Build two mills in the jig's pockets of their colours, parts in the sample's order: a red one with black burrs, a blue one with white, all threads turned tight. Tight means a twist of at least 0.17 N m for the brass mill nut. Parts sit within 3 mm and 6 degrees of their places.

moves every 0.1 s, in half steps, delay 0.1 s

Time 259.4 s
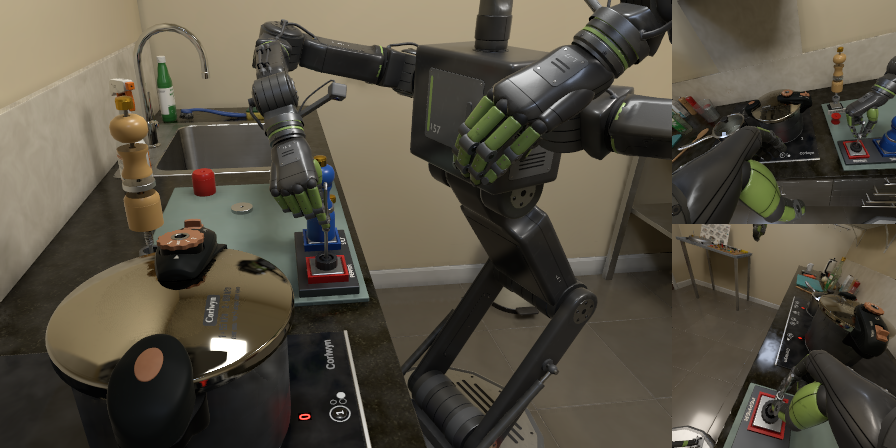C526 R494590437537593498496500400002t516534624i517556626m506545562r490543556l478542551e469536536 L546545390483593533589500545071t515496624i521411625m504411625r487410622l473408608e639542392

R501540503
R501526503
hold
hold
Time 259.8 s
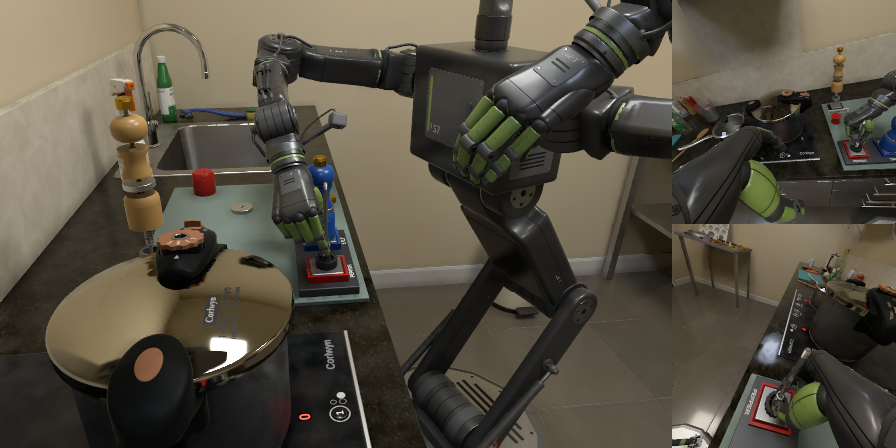C526 R495599437537593499496500400002t516534624i517556626m506545562r490543556l478542551e469540535 L546545390483593533589500545071t515496624i521411625m504411625r487410622l473408608e639542392

R501498503
hold
Rt501507499i500493498
R501496503t500502499i500498499
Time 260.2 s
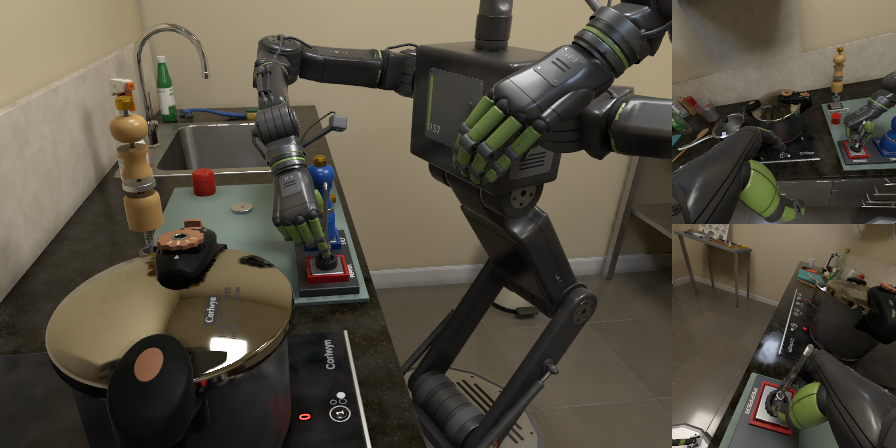C526 R495599437537593499496500400002t516534624i517556626m506545562r490543556l478542551e469540535 L546545390483593533589500545071t515496624i521411625m504411625r487410622l473408608e639542392

Rt500499500i500501500
Rt500497500i500503500
Rt500495500i500505500
Rt500483500i499519499m500499505r500498503l500499504
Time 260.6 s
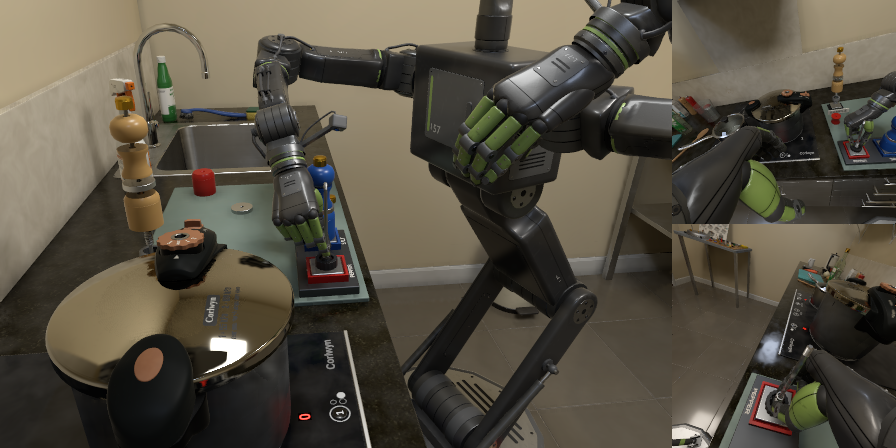C526 R495599437537593499496500400005t515532624i516558626m506545562r490543556l478542551e469539535 L546545390483593533589500545071t515496624i521411625m504411625r487410622l473408608e639542392

Rt500475500i500526500m500499504r500499503l500499503
Rt500481500i500522500m500499507r500498506l501498505
Ri500511500m500500506r500500504l500500503
Rm500500506r500500504l500500503
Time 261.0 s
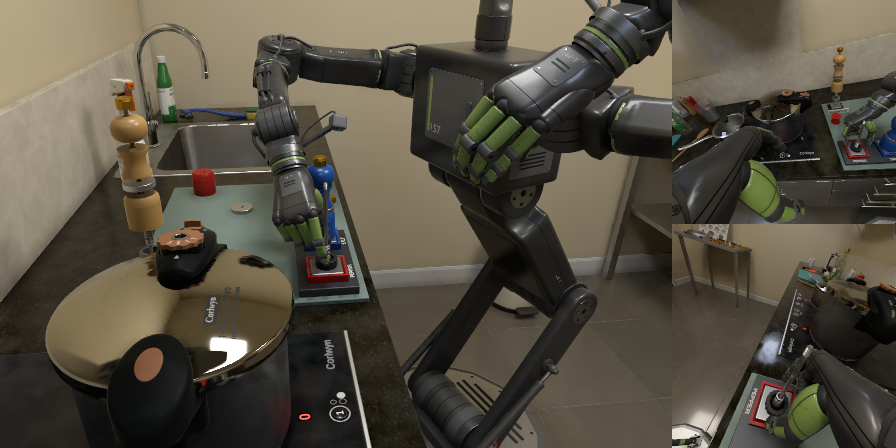C526 R495599437537593499496500400039t515510625i516583626m506544567r490541560l478540554e469539535 L546545390483593533589500545071t515496624i521411625m504411625r487410622l473408608e639542392

Rm500500504r500500502
Rr500500502l501500502
Rr500500502
R501496503
R498492504r500499501l500499501
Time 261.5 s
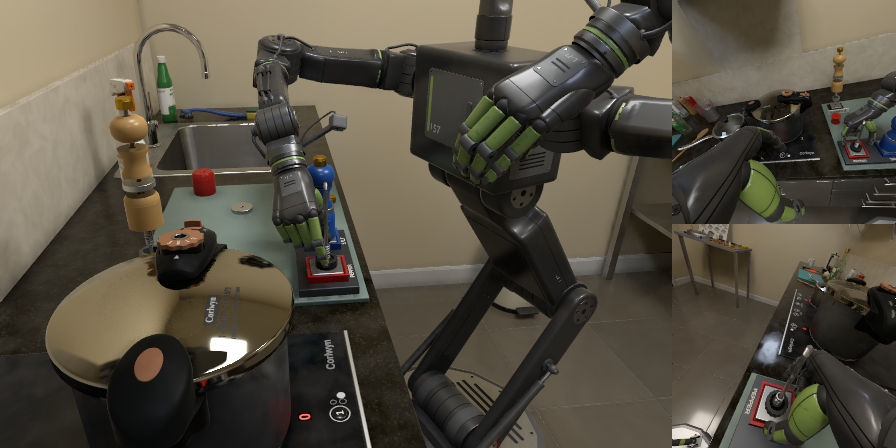C526 R495599437537593499496500400043t515507624i515586626m506544574r490541565l479540558e469539535 L546545390483593533589500545071t515496624i521411625m504411625r487410622l473408608e639542392

R494476503r500499501
R485460503
R475446509e501478512
R465440520500502500500
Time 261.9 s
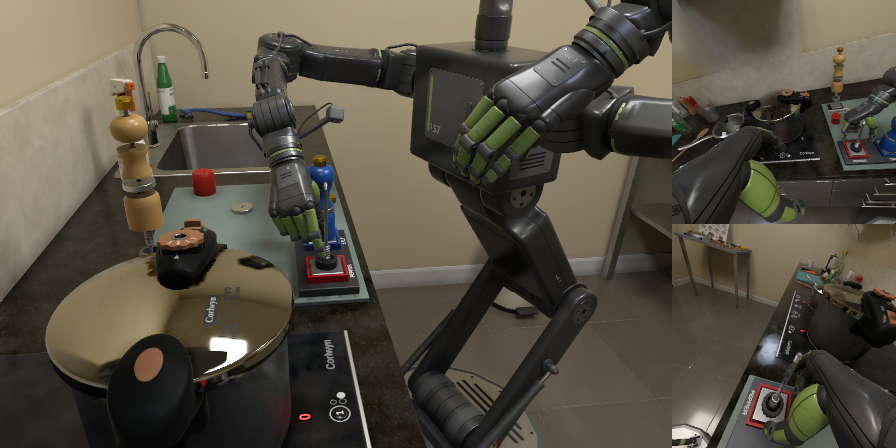C526 R492593437537593499496500400043t515507624i515586626m506544574r490540566l478539559e469537537 L546545390483593533589500545071t515496624i521411625m504411625r487410622l473408608e639542392

R454448541500508500500
R442464564500512500500
R439482579500516500500e493490578
R438496585500520500500e498492587
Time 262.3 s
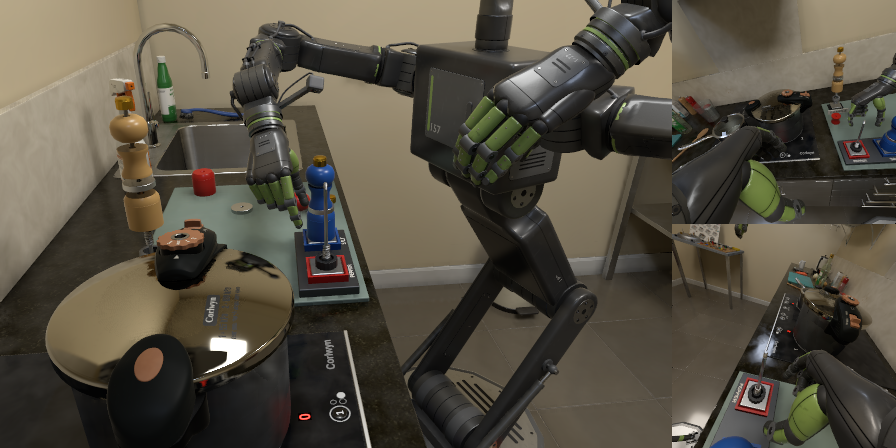C526 R483583445536593496491500400043t515507624i515586626m506544574r490540566l478539559e468534546 L546545390483593533589500545071t515496624i521411625m504411625r487410622l473408608e640542392

R441504587500522500500e500502586
R444508586501522498500e505506586
R445508584501520498500e510504580
R442508585500520500500e515508580
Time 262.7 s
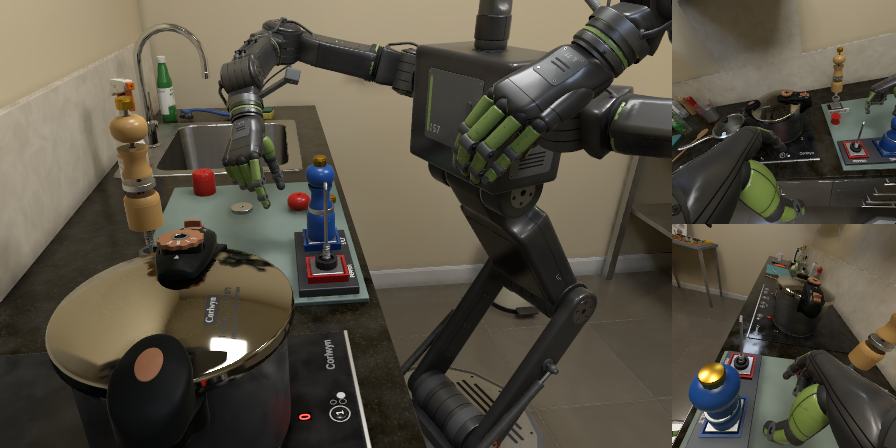C526 R468584466536593490473500404043t515507624i515586626m506544574r490540566l478539559e469534570 L546545390483593533589500545071t515496624i521411625m504411625r487410622l473408608e640542393

R442508585500520500500e517510575
R441508587500520500500
R444508586500522500500
R444510586500522500500
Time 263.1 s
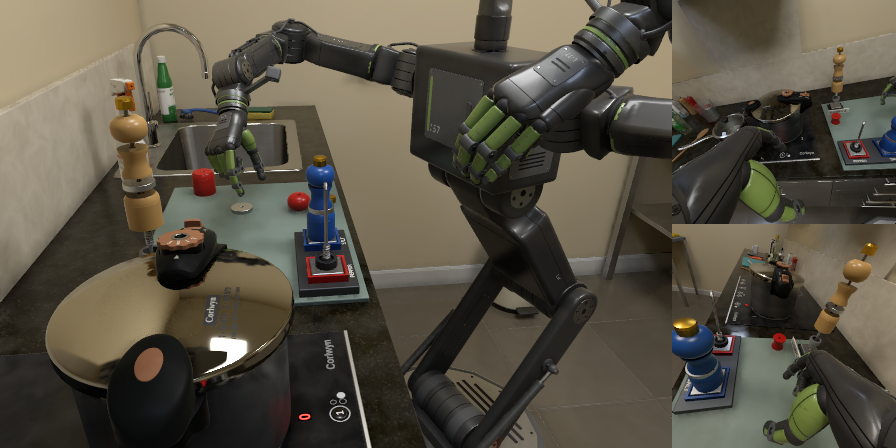C526 R454587485534593484458499409043t515507624i515586626m506544574r490540566l478539559e474537587 L546545390483593533589500545071t515496624i521411625m504411625r487410622l473408608e639542392

R442510585500520500500
R441508587500520500500e526508550
R442508585500522500500
R442508585500522500500
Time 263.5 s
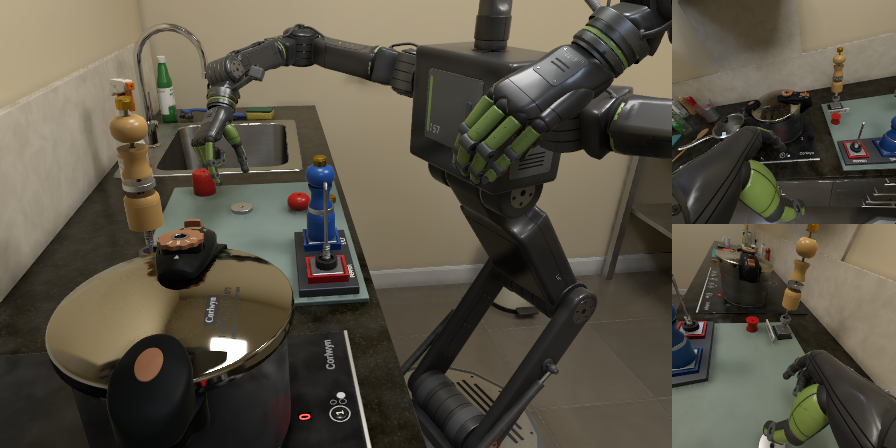C526 R443589501531593479445500416043t515507624i515586626m506544574r490540566l478539559e478540596 L546545390483593533589500545071t515496624i521411625m504411625r487410622l473408608e639542392

R445510584500520500500
R443508583502520501500
R443508583502518501500
R444508581500514500500
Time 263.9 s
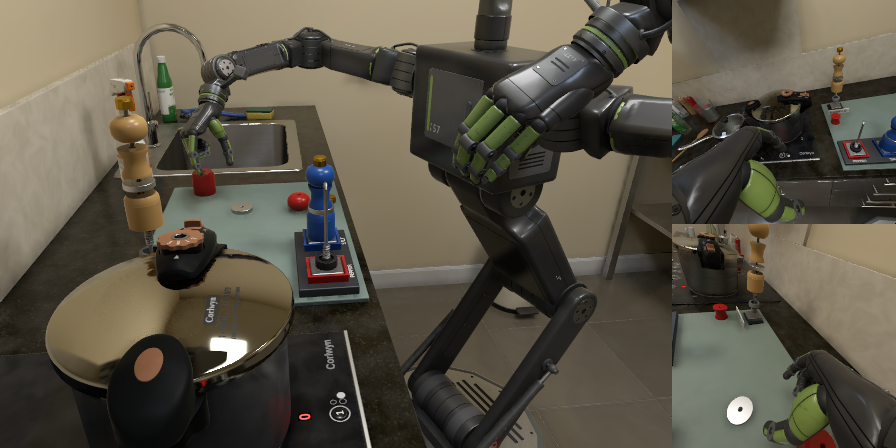C526 R428591522527593474431500428043t515507624i515586626m506544574r490540566l478539559e484544606 L546545391483593533589500545071t515496624i521411625m504411625r487410622l473408608e639542392

R451506572500508500500e507502508
R459506557500504500500
R472502542
R484502526
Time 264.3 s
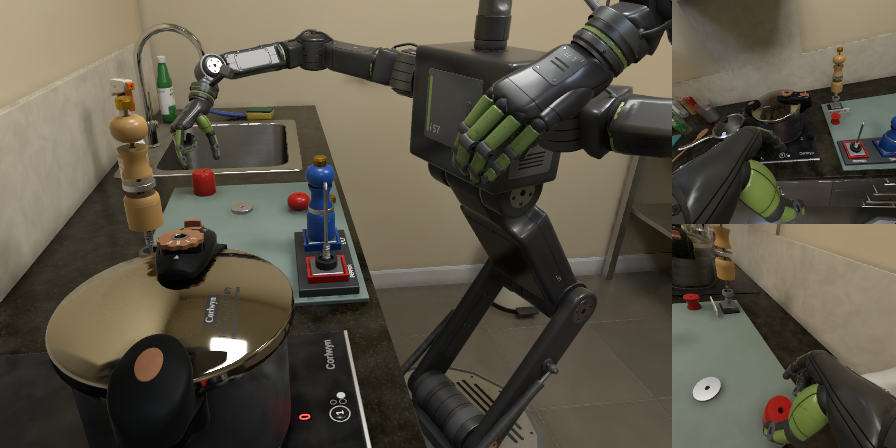C526 R419593536525593472427500432043t515507624i515586626m506544574r490540566l478539559e485545607 L546545391483593533589500545071t515496624i521411625m504411625r487410622l473408608e639542392

R494500512
R498498504
hold
hold
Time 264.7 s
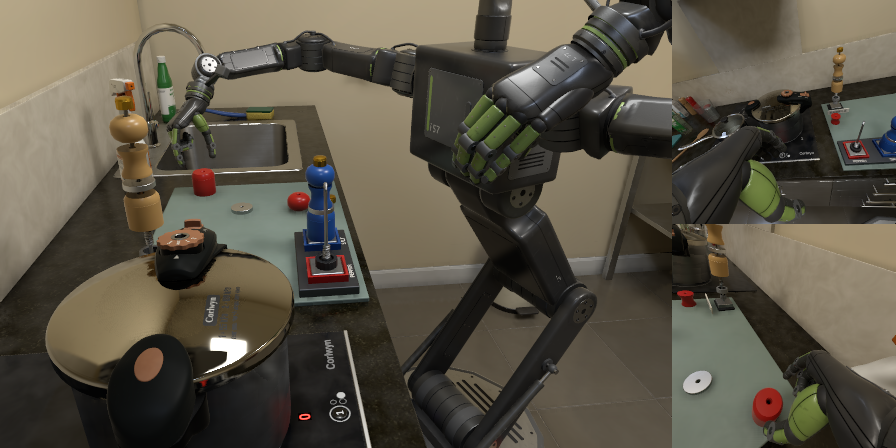C526 R416594539525593472427500432043t515507624i515586626m506544574r490540566l478539559e485545607 L546545391483593533589500545071t515496624i521411625m504411625r487410622l473408608e639542392

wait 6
R501498498
hold
hold
hold
R507514499
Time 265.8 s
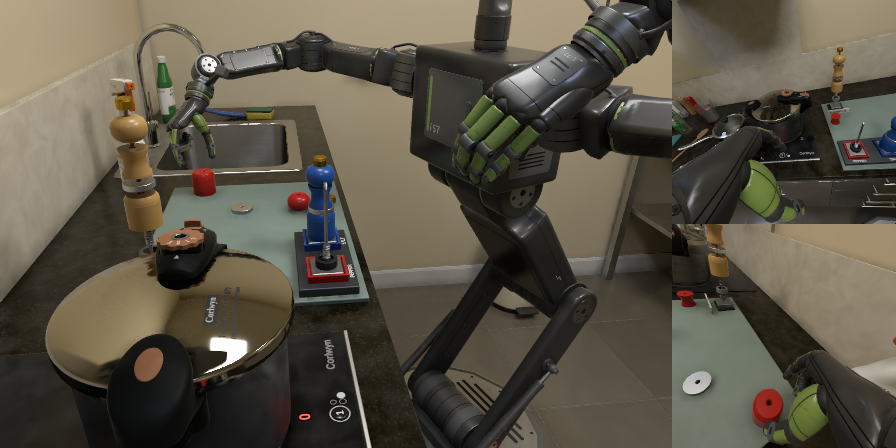C526 R416594539525593472427500432043t515507624i515586626m506544574r490540566l478539559e485545607 L546545391483593533589500545071t515496624i521411625m504411625r487410622l473408608e639542392

R511530497
R512538495
R512538495
R511530497
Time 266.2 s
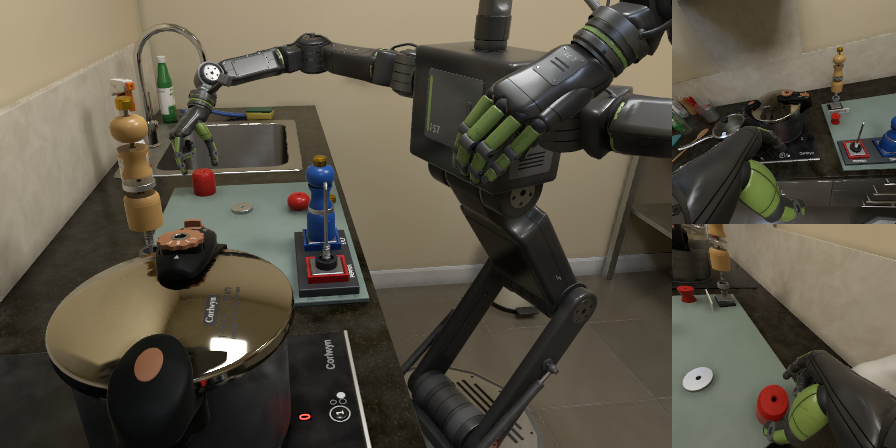C526 R417599538525593472427500432043t515507624i515586626m506544574r490540566l478539559e485547607 L546545391483593533589500545071t515496624i521411625m504411625r487410622l473408608e639542392

R508520497
hold
R503502499
R502498501
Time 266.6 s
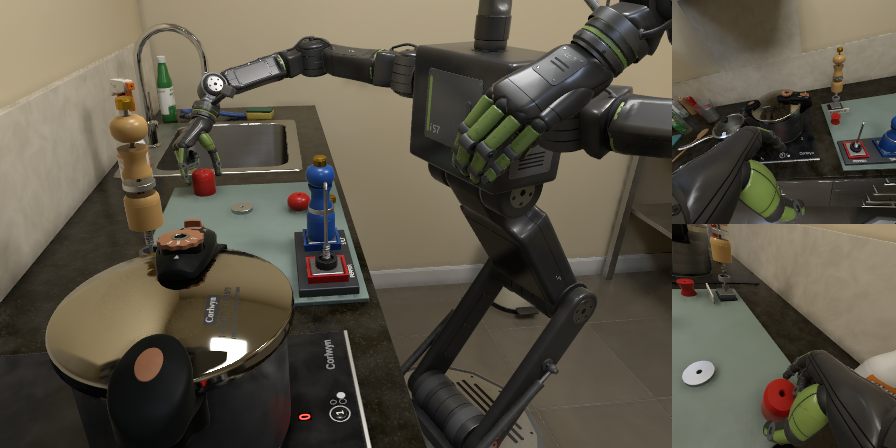C526 R419605537525593472427500432043t515507624i515586626m506544574r490540566l478539559e485548607 L546545391483593533589500545071t515496624i521411625m504411625r487410622l473408608e639542392

hold
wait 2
Rt500505500i500496500
hold
Ri500496500
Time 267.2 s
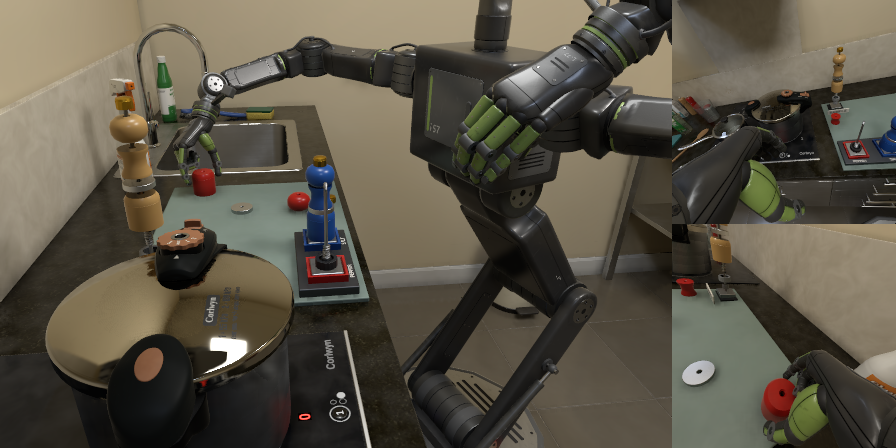C526 R419605537525593472427500432040t515509624i515584626m506544574r490540566l478539559e485548607 L546545391483593533589500545071t515496624i521411625m504411625r487410622l473408608e639542392

Rt499504500i499496500
Ri499496500
Rt500503500i500495500
Rt500504500i500495500
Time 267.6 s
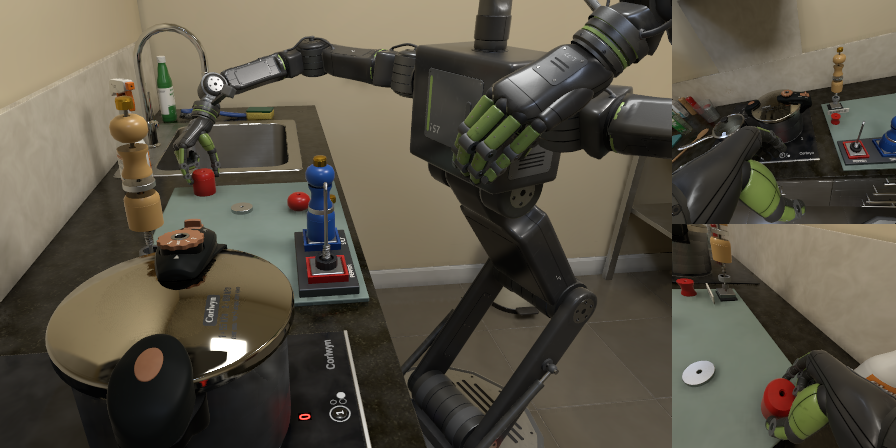C526 R419605537525593472427500432033t515513624i515579626m506544574r490540566l478539559e485548607 L546545391483593533589500545071t515496624i521411625m504411625r487410622l473408608e639542392

Rt501500500i500498500
Rt501511499i501489498m500500499r500500499l501500499
Rt502522496i503478495m500500497r500500497l501500497
Rt502530493i504472492
Ri503474493m500500497r500500497l501500497
